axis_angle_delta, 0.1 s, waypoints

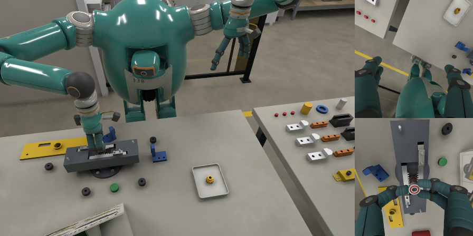R 436 -198 959, 5 0 -100, 100 -1 5, 14, tips 0 -17 129, 12 14 130, -12 13 131. L 300 270 1152, 1 0 -100, 42 -91 1, 126, tips 0 75 145, 12 -74 147, -12 -74 147. Base. Camera 939 -50 1548, -69 15 -70, 20 98 2

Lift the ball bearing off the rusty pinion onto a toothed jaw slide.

right position: 0.2 0.7 1.3; rotation: 0.34 0.82 -0.46 0.6; gripper: 0.0; thumb: 0.0 0.2 -0.1; index: 0.0 -0.2 -0.2; middle: 0.0 -0.2 -0.2
left position: 0.0 0.0 0.0
base: 0.0 -0.1 0.0
